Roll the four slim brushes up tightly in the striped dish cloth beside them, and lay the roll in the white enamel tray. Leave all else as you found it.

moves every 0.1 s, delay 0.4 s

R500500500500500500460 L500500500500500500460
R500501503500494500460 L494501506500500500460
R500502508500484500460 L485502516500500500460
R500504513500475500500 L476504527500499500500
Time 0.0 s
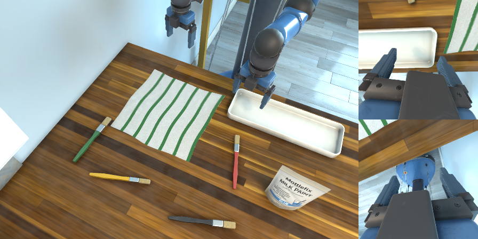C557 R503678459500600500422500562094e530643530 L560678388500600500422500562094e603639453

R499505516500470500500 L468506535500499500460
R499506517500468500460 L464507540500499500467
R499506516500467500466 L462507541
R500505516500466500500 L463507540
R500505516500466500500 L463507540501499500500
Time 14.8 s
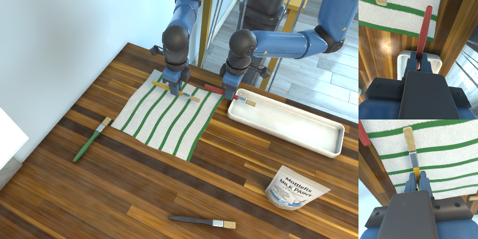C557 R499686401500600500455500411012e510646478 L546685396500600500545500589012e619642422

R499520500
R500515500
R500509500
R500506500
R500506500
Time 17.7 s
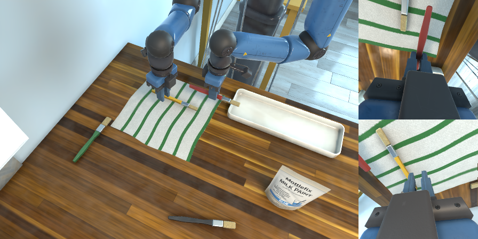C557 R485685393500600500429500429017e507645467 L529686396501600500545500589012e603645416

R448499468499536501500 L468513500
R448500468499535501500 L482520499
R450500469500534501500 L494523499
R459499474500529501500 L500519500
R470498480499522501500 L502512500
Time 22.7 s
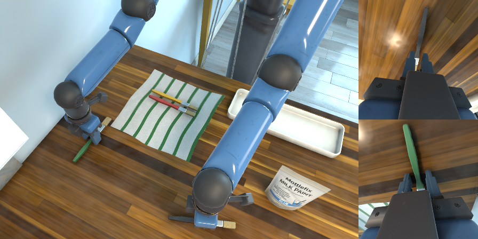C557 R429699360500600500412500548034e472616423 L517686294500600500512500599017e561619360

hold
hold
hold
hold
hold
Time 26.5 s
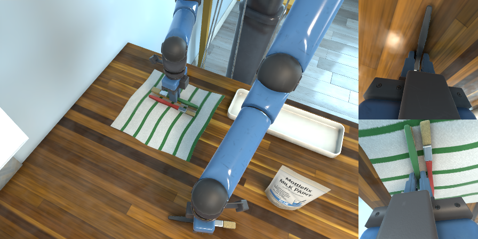C557 R498696401500600500454500411017e510646480 L517699294500600500512500599013e559616358

R500485501 L499471507
R501484501 L496470519500502500500
R499482503 L492478535500504500500
R496479507 L489490550500505500500
R489484518 L487499559501506500500
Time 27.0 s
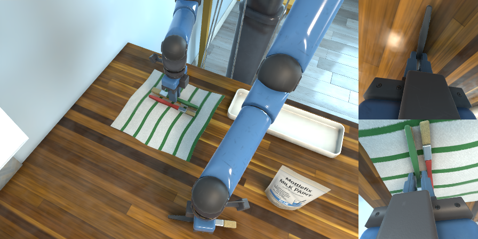C557 R498694401500600500454500411017e510646479 L517695294500600500512500599012e560618359

R479495534 L487501561501506500500
R473504544 L487500561501506500500
R471506548 L486500561501506500500
R471506549 L486500560501506500500
R471506548 L487501560501506500500
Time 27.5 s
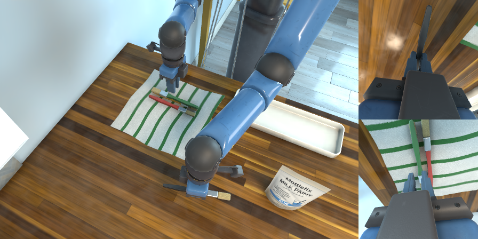C557 R496684403500600500454500411017e510646481 L513685311500600499518501598012e564631376

R474506542 L487501560500507500500
R479505534 L487501560500507500500
R486503522 L487501559501506500500
R494501509 L487501559501506500500
L486500559501506500500
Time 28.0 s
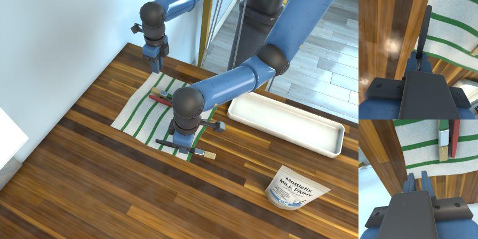C557 R480687431501600499454500411017e521643497 L505685348500600500530500595012e569639394

L487501558501506500500
L489507547501505500500
L493516530501503500500
R500500500 L497519515
L499516506500501500500
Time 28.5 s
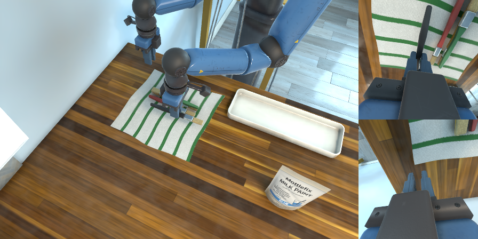C557 R474688441500600500454500411017e528642498 L499685377500600499540501592012e572642406

L500512501
L500509500
L500506500
hold
hold
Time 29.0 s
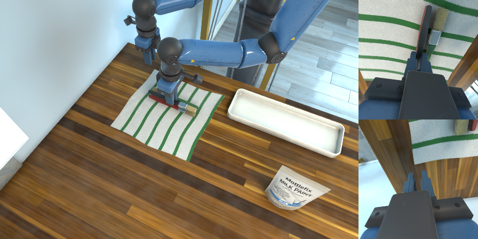C557 R473688441500600500454500411017e528642498 L495692395500600500546500589012e573643410

L500500500
hold
R500500500500500500511 L500500500500500500510
L500500500500500500505
hold
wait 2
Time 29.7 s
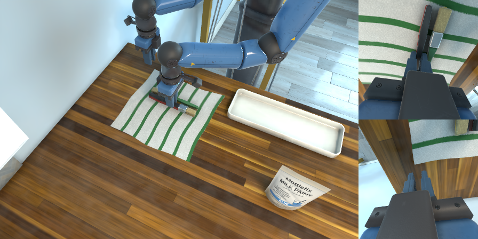C557 R473688441500600500454500411017e528642498 L495695395500600500546500589012e573643410

hold
hold
hold
R504499497 L500496500
R510500493 L500490500
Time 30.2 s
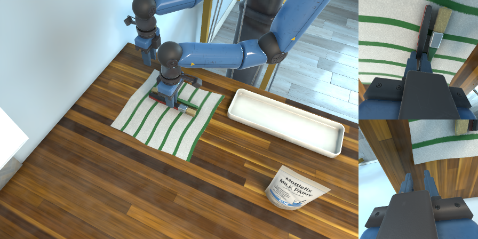C557 R473688441500600500454500411028e528642498 L495696395500600500546500589012e573643410

R514500490 L500486500
R515500489 L500485500
R512500491 L502483501
R506500496 L505479501
L516483504
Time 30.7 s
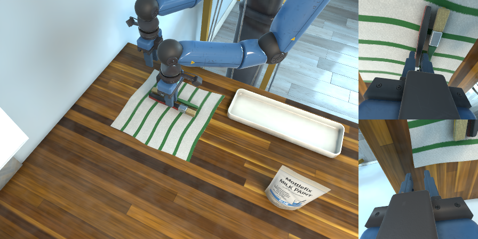C557 R475688439500600500454500411028e527642499 L495693395500600500546500589017e573643410

L533495509
L546503513
R501499500 L552506515
L553507515
L552507514
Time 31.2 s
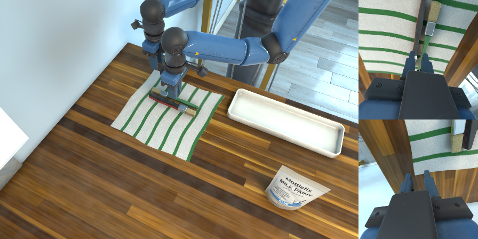C557 R480688435500600500454500411028e525642501 L498684396500600500546500589017e575643410

L545506512
L535505510
L522503506
L509501502
hold
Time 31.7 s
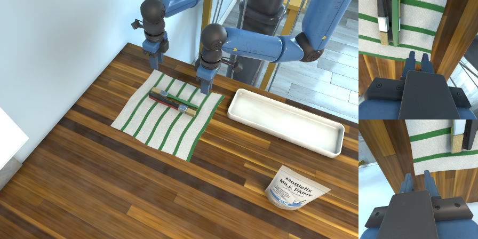C557 R480688436500600500454500411028e525642501 L528687404500600500546501589017e603645415

L500500500
hold
R501504501 L501504501500500500511
R502513502 L501513503
R502519502 L502519504
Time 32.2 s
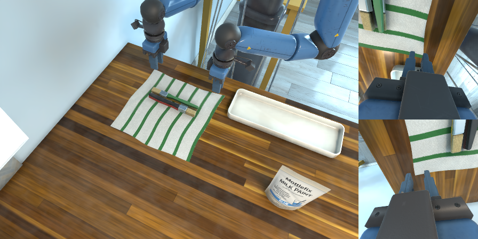C557 R480688435500600500454500411028e525642501 L536688406500600500546500589017e614644416

R501520502 L501520503
R500516500 L500516502
R500510499 L500510501
R500506499 L500506500
R500505500 L500505500
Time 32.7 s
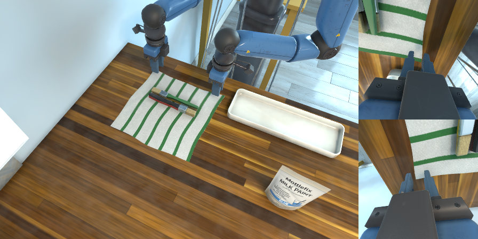C557 R481694436500600500454500411028e526641502 L537694408500600500546500589027e615644416

R500504501 L500504500
hold
hold
R500501500
hold
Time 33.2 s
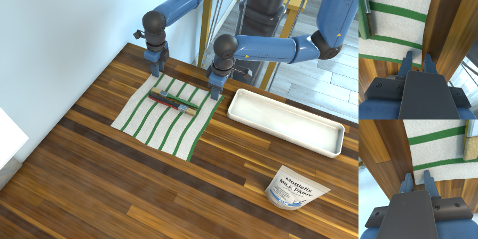C557 R481699436500600500454500411028e526641502 L537699408500600500546500589028e616643416

hold
R500502500
hold
hold
R500502500500500499472 L500501500501500500472
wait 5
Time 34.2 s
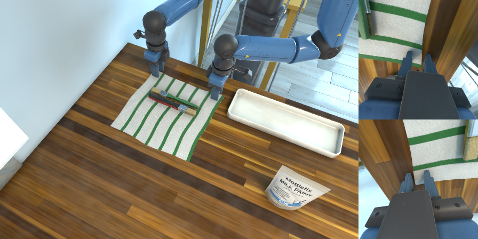C557 R481699436500600499454499411028e526641502 L537699408500600500546500589028e616643416

hold
hold
hold
hold
R497493495 L497492494
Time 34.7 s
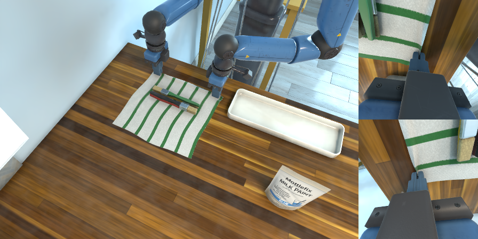C557 R481699436500600499454499411002e526641502 L537699408499600500546500589002e616643416

R494484489 L494483487
R491478484 L491478482
R489478481 L490478480
R488482477 L488482477
R487487475 L487487474
R486492473 L486493473
R485497472 L486498472
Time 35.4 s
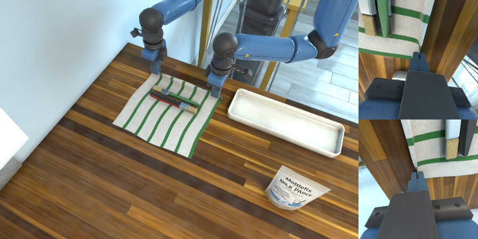C557 R479693432500600499454500411002e523643498 L534693403499600501546500589002e613644417

R485502472 L486503471
R486506473 L486506472
R486509475 L487509474
R488510477 L488511477
R492511485 L492512485
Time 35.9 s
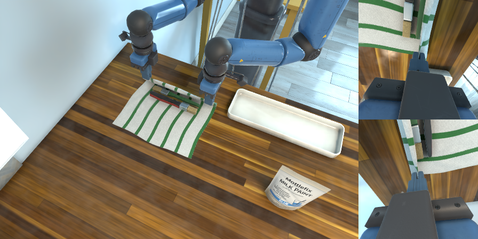C557 R471687418500600500454500411002e513646483 L527687389500600501546500589002e600646415

R496513494 L497512493
R500513500 L500512499
R502512502 L502512502
R501507502 L502508503
hold
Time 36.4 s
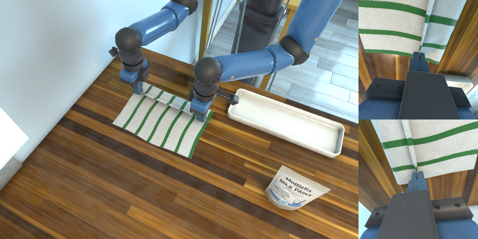C557 R464692405501600500454500411002e506645472 L520692376500600501546499589002e591646411

hold
hold
R500500500501500500526 L500499500500500500526
R500499500
R500498500
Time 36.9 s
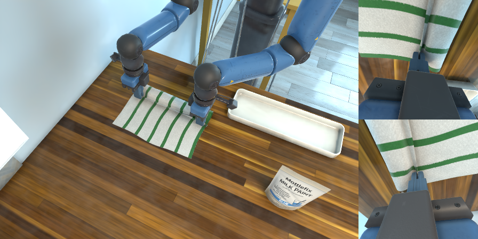C557 R465697405500600499454500411002e506645473 L520697376500600500546500589002e592646412

L500499500
R500499500 L500498500
R500498500 L500497499
R499495497 L498495497
R497491494 L497491495
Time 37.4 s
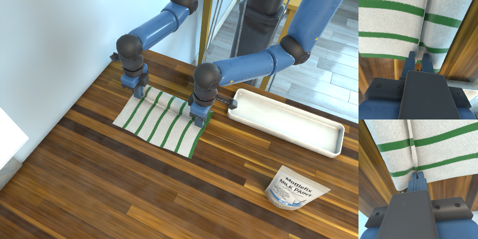C557 R464697405500600500454500411005e506645472 L520697376499600500546500589025e592646412

R495483490 L495483491
R493477485 L493478486
R487482474 L487483476
R482492465 L482491466
R479497460 L479497461
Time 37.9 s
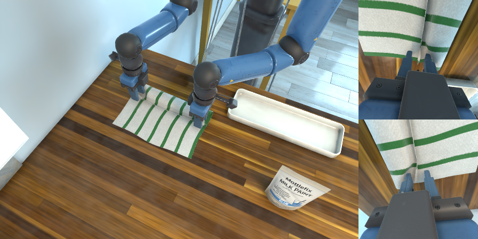C557 R464695404500600500454500411028e505645471 L520694375499600500546500589028e590646411

R479500460 L479500461
R481505464 L482504465
R486510471 L486510472
R492517483499500501500 L492518484
R498522495 L497523495
